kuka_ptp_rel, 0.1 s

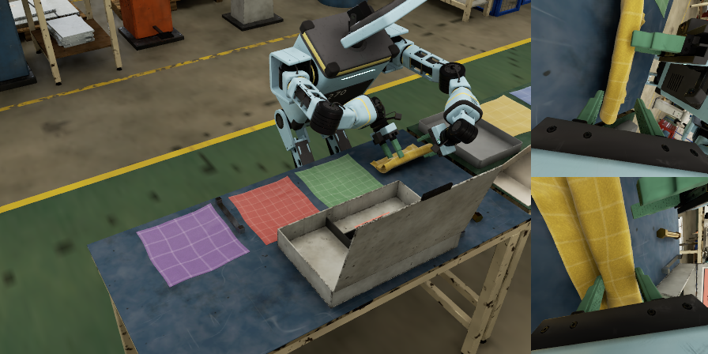R joints 124 18 -110 129 37 -89 27, 461 -23 40, 70 9 -71, 71 0 70, 53. L joints 122 8 -103 52 132 -110 -43, 506 75 72, -70 -6 -71, -71 0 70, 55. Torso joints 340. Base. Camera 1695 -1349 1272, -68 41 -61, 52 85 -1

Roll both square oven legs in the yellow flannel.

R: GRIP(43.4)
L: PTP_REL {A1 -0.38, A2 0.48, A3 0.01, A4 1.13, A5 -0.23, A6 0.73, A7 0.36}
